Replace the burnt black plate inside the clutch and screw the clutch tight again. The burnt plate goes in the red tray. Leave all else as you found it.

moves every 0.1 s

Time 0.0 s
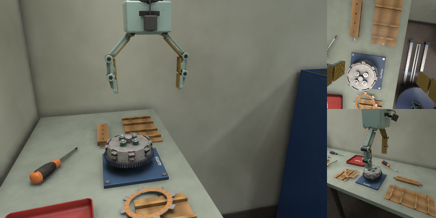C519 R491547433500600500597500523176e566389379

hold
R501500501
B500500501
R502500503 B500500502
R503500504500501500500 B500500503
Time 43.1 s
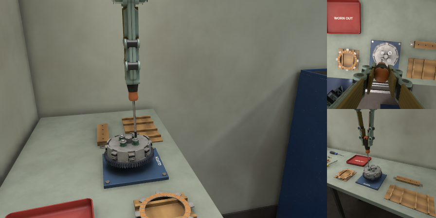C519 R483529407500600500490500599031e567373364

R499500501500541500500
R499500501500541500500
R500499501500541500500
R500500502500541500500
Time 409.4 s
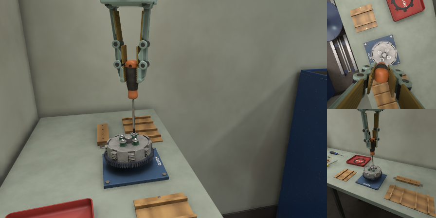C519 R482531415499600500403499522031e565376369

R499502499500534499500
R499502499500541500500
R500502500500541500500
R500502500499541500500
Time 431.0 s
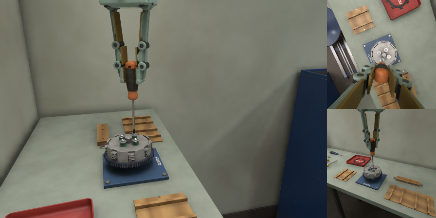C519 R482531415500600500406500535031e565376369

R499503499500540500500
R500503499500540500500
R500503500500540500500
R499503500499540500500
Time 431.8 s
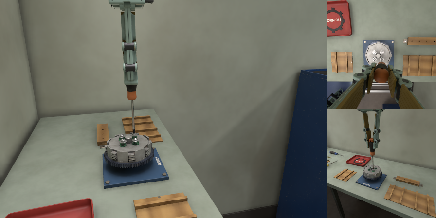C519 R481532415500600500498500600031e564377369

R500503501499540500500
R500503500500540500500
R500503500500540500500
R500503500500540500500
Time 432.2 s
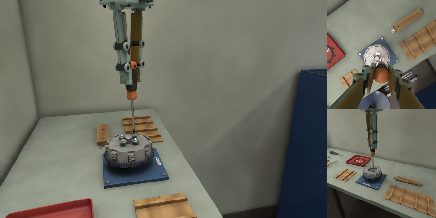C519 R481532415500600501554500584031e564377369

R499503501499540500500
R499503501499539500500
R500503501500540500500
R501503500500540500500
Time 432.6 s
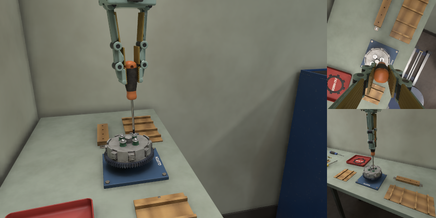C519 R481532416500600500592500540031e564377369

R501503501500540500500
R500503501500540500500
R500503501500540500500
R501503501500540500500
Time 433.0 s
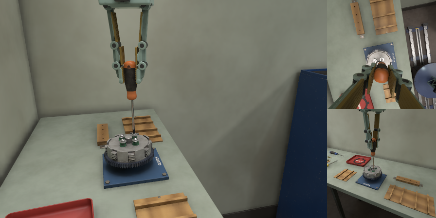C519 R481532416500600500599500483031e564377369

R501503501500541500500
R501503500500539500500
R500503500500525500500
hold
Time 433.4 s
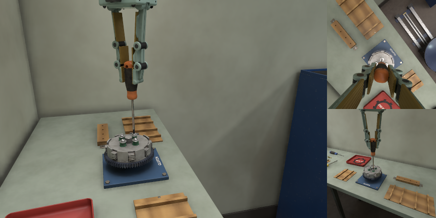C519 R481532416500600500584500445031e564377369

R500503500500504500500
hold
hold
R501497500
R500491500
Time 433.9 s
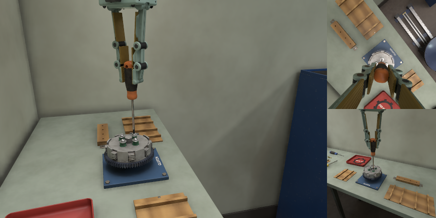C519 R481532416500600500583500445031e564377369

R495485501500498500500
R488479502500493500500
R476486504500484500500
R465498505500477500500
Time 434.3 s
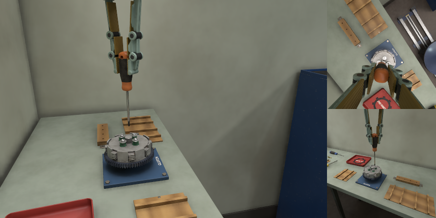C519 R476525417500600500589500455031e563377369

R454502507500480500500
R449501508501488501500
R446501508501494501500
R446501508
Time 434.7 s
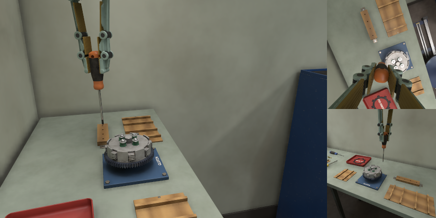C519 R455526420502600500597498475031e548390373

R447501508
R449502508
R457506507503500503500
R468512506505500502500
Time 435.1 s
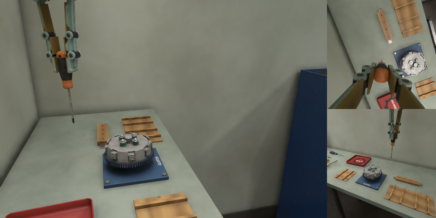C519 R434527424502600500597498475031e534405376

R481521503510500500500
R491530501514500498500
R497536501518500497500
R500538501519500497500
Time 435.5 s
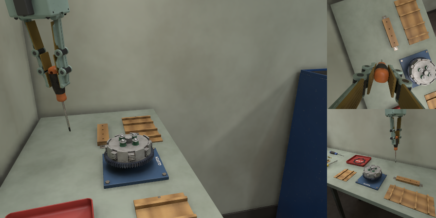C519 R429538425506598517597499475031e526412370

R500535500516500497500
R500529499513500497500
R500525499508500498500
R501524499504500499500
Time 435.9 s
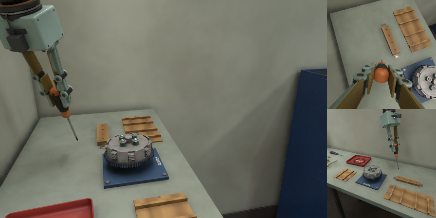C519 R429551425510593535597499475031e520417363

R501519500
R500513499
R500509496499500501500
R498507491497500501500
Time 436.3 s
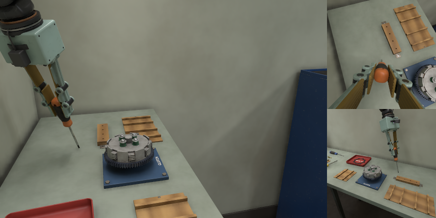C519 R429558425510593536597500475031e518420363

R496510483495500502500
R494517476492500502500
R494523473490500502500
R495527475488500503500
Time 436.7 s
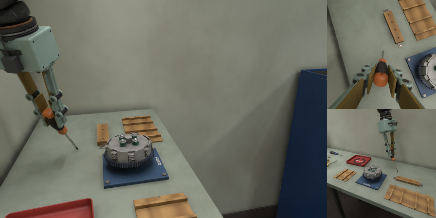C519 R426563415507595529597500475031e516421362

R495530478488500503500
R495530480488500503500
R495533482488500503500
R496535486488500503500
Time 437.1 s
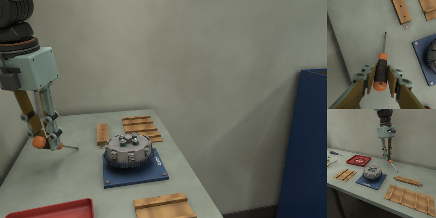C519 R424576406505599515597499475031e514427364

R498534490489500504500
R499532493490500503500
R499524496492500503500
R499516498494500502500
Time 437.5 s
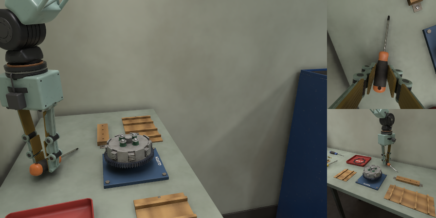C519 R423589403501600503597500475031e512433369

R500507500
hold
hold
R500501500499500500519
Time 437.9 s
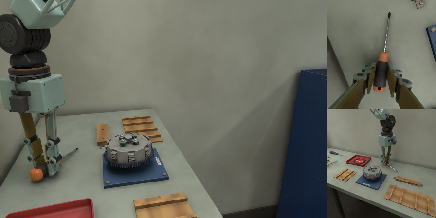C519 R423590403500600501597500475031e511434371

hold
hold
hold
R500499500
